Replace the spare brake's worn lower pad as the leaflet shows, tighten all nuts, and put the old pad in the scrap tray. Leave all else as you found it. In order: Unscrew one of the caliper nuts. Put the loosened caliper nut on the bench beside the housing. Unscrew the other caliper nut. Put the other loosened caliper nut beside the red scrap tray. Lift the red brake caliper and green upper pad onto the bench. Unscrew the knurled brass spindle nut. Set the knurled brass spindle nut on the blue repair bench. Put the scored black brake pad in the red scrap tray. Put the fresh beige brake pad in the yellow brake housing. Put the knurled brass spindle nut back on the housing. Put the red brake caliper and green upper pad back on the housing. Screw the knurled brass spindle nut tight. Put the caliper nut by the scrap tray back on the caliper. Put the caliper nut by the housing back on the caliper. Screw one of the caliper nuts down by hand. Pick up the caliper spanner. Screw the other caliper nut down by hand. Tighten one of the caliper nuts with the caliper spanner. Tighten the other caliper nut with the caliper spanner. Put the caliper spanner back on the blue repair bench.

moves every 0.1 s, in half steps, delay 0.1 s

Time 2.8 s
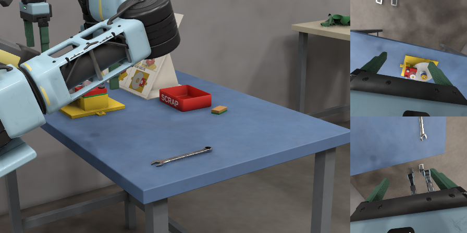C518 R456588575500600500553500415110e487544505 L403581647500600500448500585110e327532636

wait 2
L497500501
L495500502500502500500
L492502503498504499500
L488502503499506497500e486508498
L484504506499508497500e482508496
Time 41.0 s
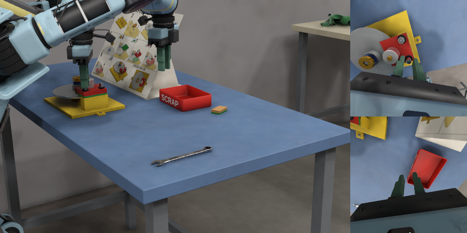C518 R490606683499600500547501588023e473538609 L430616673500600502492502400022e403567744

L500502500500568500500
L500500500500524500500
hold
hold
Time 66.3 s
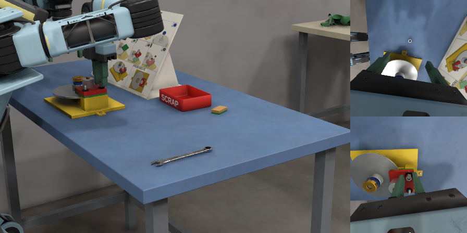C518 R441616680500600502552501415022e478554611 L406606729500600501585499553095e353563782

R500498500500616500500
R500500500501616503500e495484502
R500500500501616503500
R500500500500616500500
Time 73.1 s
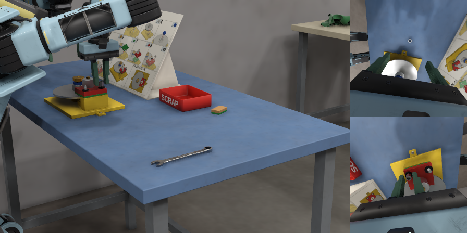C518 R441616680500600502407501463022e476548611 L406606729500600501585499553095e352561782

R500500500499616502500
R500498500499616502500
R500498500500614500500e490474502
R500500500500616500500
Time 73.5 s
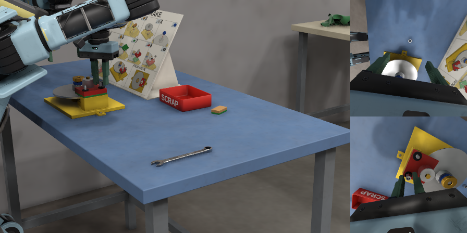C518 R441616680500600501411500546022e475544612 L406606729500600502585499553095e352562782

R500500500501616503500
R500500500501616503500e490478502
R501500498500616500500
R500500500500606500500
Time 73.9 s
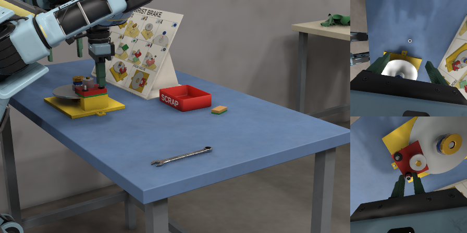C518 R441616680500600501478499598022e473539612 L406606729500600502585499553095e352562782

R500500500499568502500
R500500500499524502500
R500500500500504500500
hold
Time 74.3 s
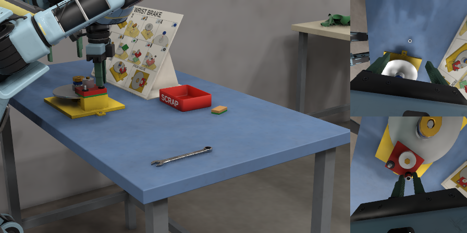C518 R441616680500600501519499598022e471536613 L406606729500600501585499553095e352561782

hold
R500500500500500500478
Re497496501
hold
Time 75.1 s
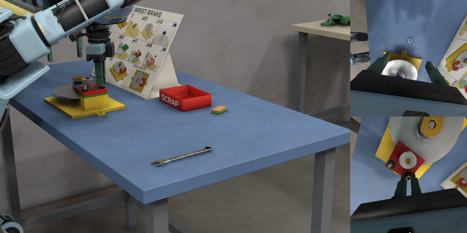C518 R441616680500600501513499599012e471536613 L406606729500600502585499553095e352562782

R502500501501386498500e510522498
R502500501501382498500
R501500503501382498500
R501500503501384498500e507518499
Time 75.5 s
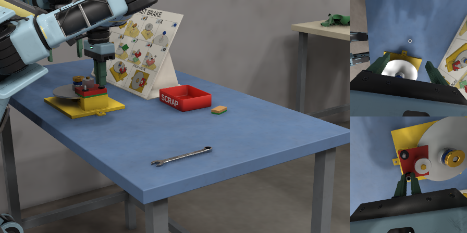C518 R441616680500600501434499575012e473541612 L406606729500600502585499553095e352562782

R501500503501382498500
R499500502501382498500
R499500502503382499500e506516496
R499500502503382499500
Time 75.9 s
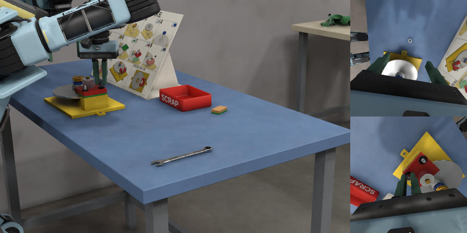C518 R441616680500600501401500486012e475546612 L406606729500600502585499553095e352562782

R499500502501382498500
R499500502501384498500
R499500502501384498500e506514496
R499500502501382498500
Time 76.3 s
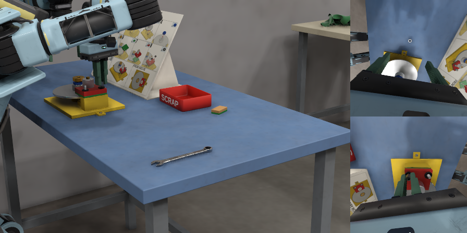C518 R441616680500600501447501415012e477550611 L406606729500600502585499553095e352562782

R499498502501380498500
R499498502501382498500e502512501
R499496502501382498500
R499496502501382498500
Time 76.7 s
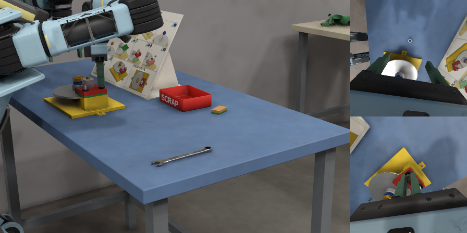C518 R441616680500600501522501402012e477553611 L406606729500600501585499553095e352562782

R499494502501380498500e502508501
R499494502501390498500
R499496502500432500500
R500502500500476500500
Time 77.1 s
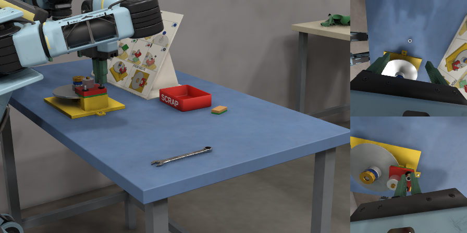C518 R441615680500600501586501450012e478555611 L406606729500600502585499553095e352561782

hold
hold
R500482500
R503462499500506500500
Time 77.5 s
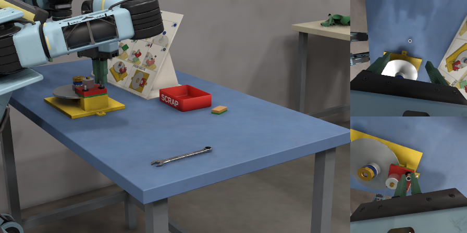C518 R441614680500600501589501454012e478556611 L406606729500600501585499553095e352562782

R519460495499540502500
R536466492499576502500e499474473
R551480488499594502500e499478467
R558492486500596500500e500484465 L502500496
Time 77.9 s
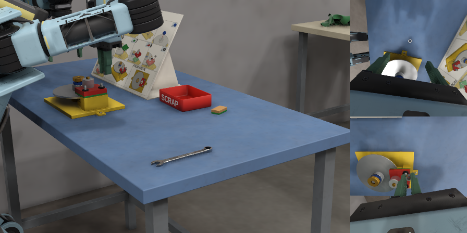C518 R447606679500600501565501424012e478551608 L406606729500600502585499553095e352562782

R561498485500598500500 L508500486
R561498485500600500500 L518500469
R562500483500600500500 L530500446
R564500484500600500500e499494471 L541500426
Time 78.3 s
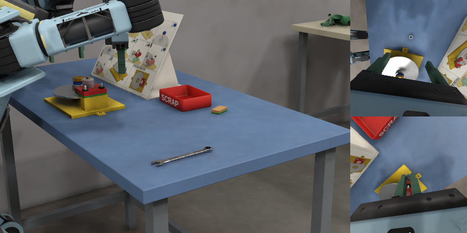C518 R460606676500600501496501400012e478550601 L408606724500600502585499553095e356561781

R563502486500600500500e498492479 L546500415
R561506485500600500500e498492479 L547500412
R561510485500598500500 L548500410498500499500
R560516487502600501500 L549500408
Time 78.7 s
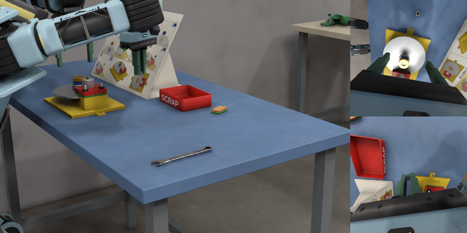C518 R475607672500600501422501437012e478548595 L420606703500600502585499553095e381559768

R554528487502600501500 L547502412
R549536487500600500500e502510490 L542504418
R542544490500600500500e502508496 L536514433
R534548493500598500500e503512499 L525526452
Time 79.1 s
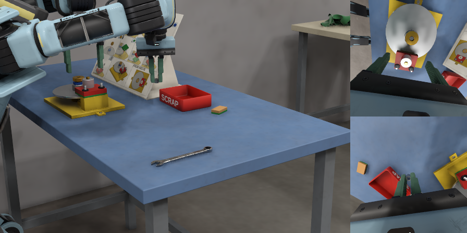C518 R485613670500600501400500498012e478550593 L429607688500600502585499553095e393558757

R524554495500596500500e505518504 L513542475
R514556497500592500500e504516506 L504554491
R507550499500580500500 L500556500
R503542499500566500500 L500548500
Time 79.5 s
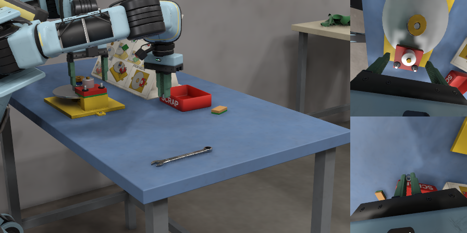C518 R490625669500600501422499563012e479554594 L432617683500600501585499553095e398563751

R501542498500538500500 L500534500
R500546500 L498524499
R500536500500502500500 L500512500
R500522500
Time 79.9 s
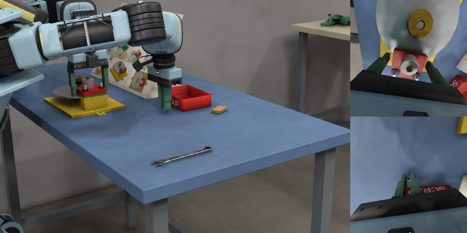C518 R490635669500600501439499580012e480558595 L432624683500600501585499553095e398568751

R500510500
hold
hold
hold
R500506500500500500536 L500500500500500500460
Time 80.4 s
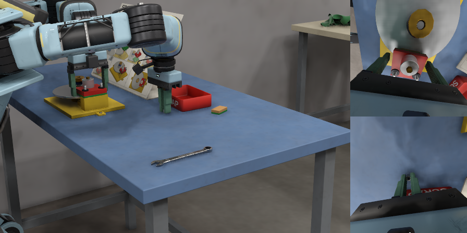C518 R490635669500600501439499580012e480559595 L432624683500600501585499553095e398568751

L500500500500500500460
L502500501500500500460
L502500501500500500460
L500500500500500500490
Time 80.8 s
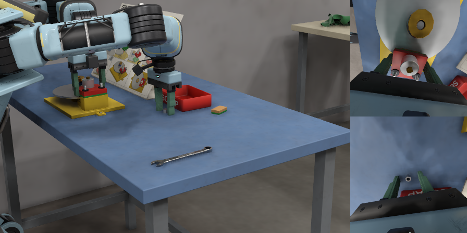C518 R490636669500600501440499580048e480559595 L432624683500600501585499553075e398568751

R500500500 L500500500500500500490
R500496500 L500492500500500500490e497486501
R500490500 L500476500
R500480500 L500450500
R498470499 L500426500
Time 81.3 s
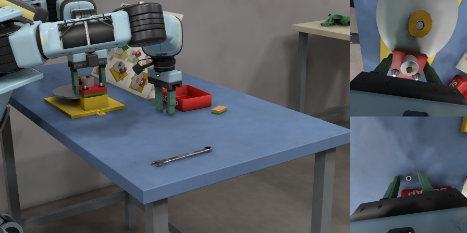C518 R490635669500600501440499580048e480558595 L432622683500600501585499553075e398566751

R495444502500506500500 L496420518
R489418506500518500500 L487440553
R474406515500528500500 L481466583
R450412524500532500500e485446513 L477486597
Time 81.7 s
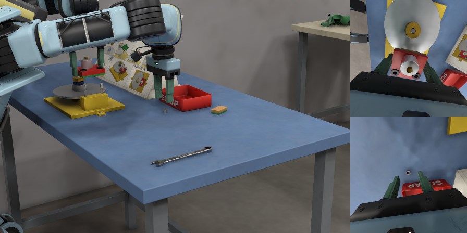C518 R489623669500600501444499583048e479553594 L430607688500600501585499553075e394559755

R429428532499532502500 L476496601e428506569
R415448539499532502500 L476496601e425500561
R406468544500532500500 L476496599e423506556
R402486544500532500500 L476498601e421510551
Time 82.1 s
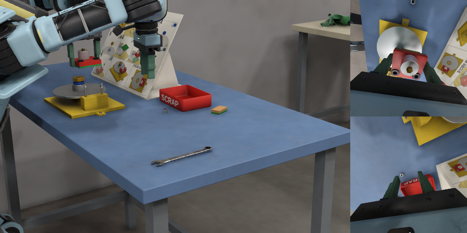C518 R472607677500600501469499595048e475540601 L424606712500600501585499553075e374561773

R399496545499532502500 L477498603e419510545
R399500547501532503500 L477498603e423508536
R399498545502532501500 L476500599e423510532
R399500545500532500500 L476504599e423510527
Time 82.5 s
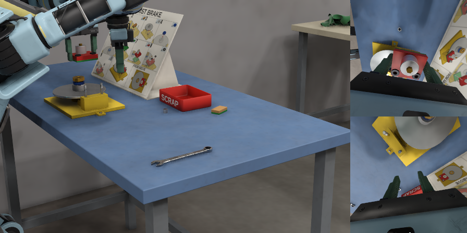C518 R453606686500600501489499599048e472536611 L419606731500600501585500553075e361562780

R399500545500532500500 L477516597e430512520
R402502544499530502500 L478534591
R414506541501528503500 L481552579
R432520531502524501500 L484572561501500503500
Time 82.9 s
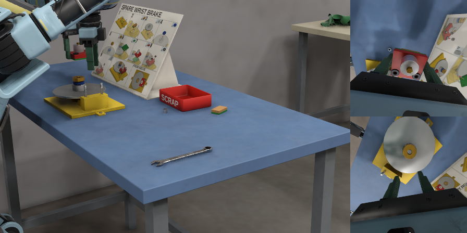C518 R431606695501600501513499599048e463531628 L414610752500600501585499553075e345566784

R457532518502516501500 L492574538
R482542505 L497568516
R497542501 L499558506
R500532500500500500500 L500548500
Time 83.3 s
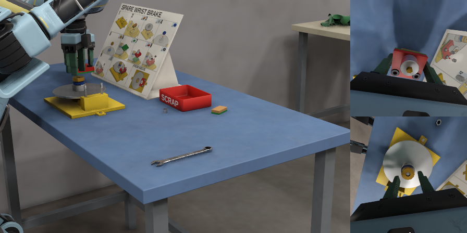C518 R421613700500600501525499597048e459533637 L412628762499600501585500553075e339574785

R501518498 L498534499e497508501
L499522497e502500501
R500500500 L501510498
hold
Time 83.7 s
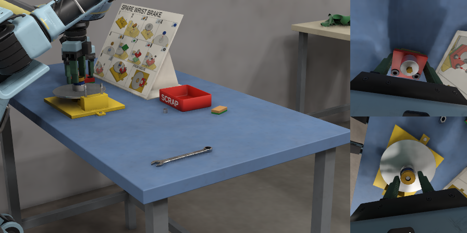C518 R421617700500600501525499597048e459534638 L411635762499600501585500553075e339576785

hold
hold
R500500500500500500460 L500506500500500500527
R500500500500500500460
R500500500500500500460
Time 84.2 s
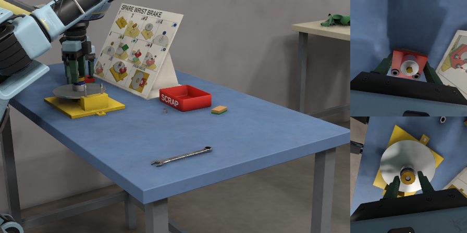C518 R421617699500600501525499597037e459534638 L412635762500600501585499553087e339576785

R501500503500500500490
R501500503500500500490
R501500503502500501490
R501500503500476500500 L500496500
R501500503500432500500 L500492500
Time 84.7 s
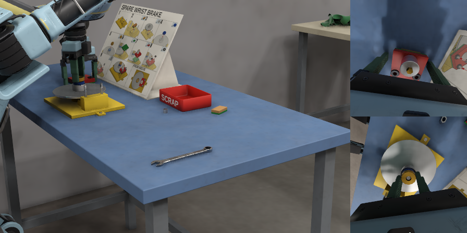C518 R421617699500600501523499597036e459535638 L412636762500600501585500553102e339576785

R500500500502400501500e514522497 L500482500
R500500500502390501500 L500472500
R500500500502390501500 L500454500
R500500500503390499500 L500432500
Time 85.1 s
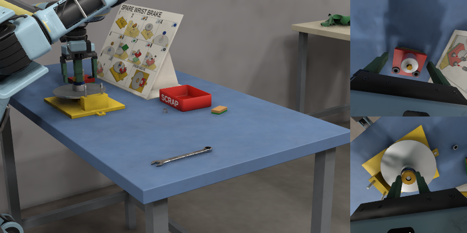C518 R421617699500600501462499593036e462539638 L412632762500600501585499553102e339574785

R500500500503390499500 L500418500
R500500500500390500500 L501418498
R500500500500390500500 L503428499
R500500500500392500500e508516497 L503442499
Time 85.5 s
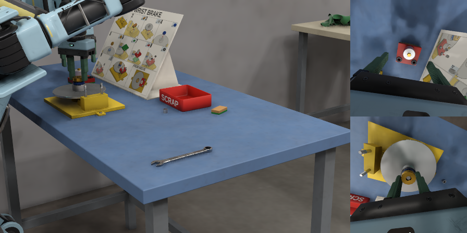C518 R421617699500600501406499535036e465545638 L411616761500600501585499553102e339569785

R500500500500390500500 L502460495
R500500500500390500500 L506478492
R500500500500390500500 L506490492
R500500500500390500500
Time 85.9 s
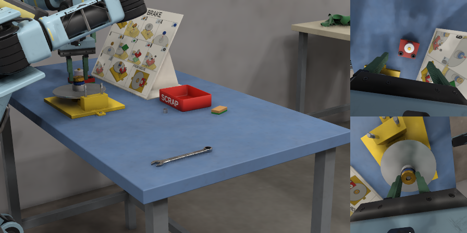C518 R421617699499600500411499455036e466550638 L412606760500600501585499553102e341566785

R500500500500390500500e504514500
R500500500501390498500
R500500500501390498500
R500500500501390498500
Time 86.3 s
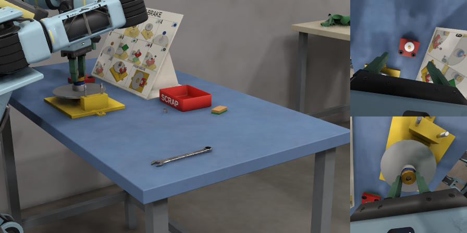C518 R421617699500600500472500404036e467553638 L413606760500600501585499553102e342565785

R500500500502390501500
R500500500502390501500e503510499
R499500502501390498500
R499500502503390499500
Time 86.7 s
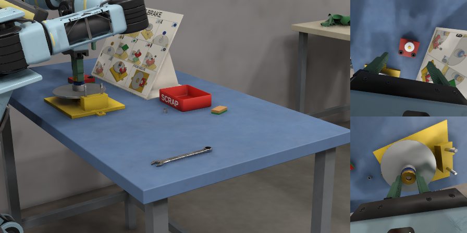C518 R421617699500600500552500414036e468557638 L413606760500600501585500553102e342565785

R499500502502388501500
R499500502500390500500
R499500502500392500500e503508497
R499500502500390500500
